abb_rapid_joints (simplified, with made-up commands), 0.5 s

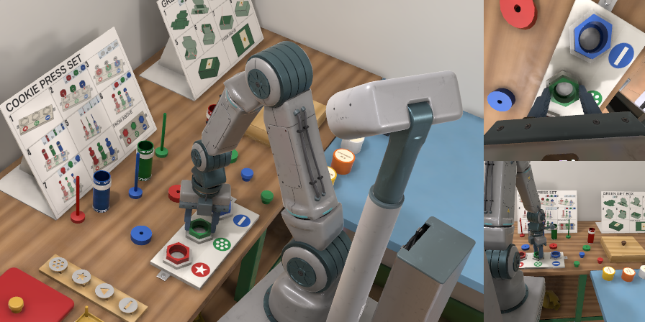R joints -1 21 -12 139 12 20 30, 382 -57 38, 1 0 -100, -78 -62 0, 49. Torso joints 532. Base. Camera -344 1019 1367, 39 -65 -65, -78 -61 13
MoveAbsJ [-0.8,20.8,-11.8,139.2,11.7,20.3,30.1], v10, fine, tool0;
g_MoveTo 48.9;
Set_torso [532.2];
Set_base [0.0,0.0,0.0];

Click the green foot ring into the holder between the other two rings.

MoveAbsJ [-0.2,22.0,-11.3,139.3,12.3,19.2,29.5], v10, fine, tool0;
g_MoveTo 36.1;
Set_torso [531.2];
